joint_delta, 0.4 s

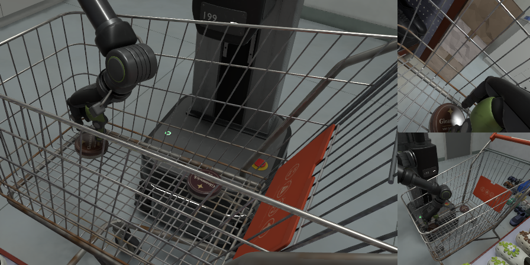R joints 116 35 45 113 92 92 -11, 397 -169 483, 0 1 -100, -17 -99 -1, 23, tips 16 24 114, 17 76 113, 6 50 71, -12 46 64, -26 44 58. Torso joints 386. Camera 917 255 1017, -73 -26 -63, -39 92 8

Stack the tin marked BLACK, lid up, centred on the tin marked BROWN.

R503488522470550527522516t500486499i499514498m500500500r501500500l500500500
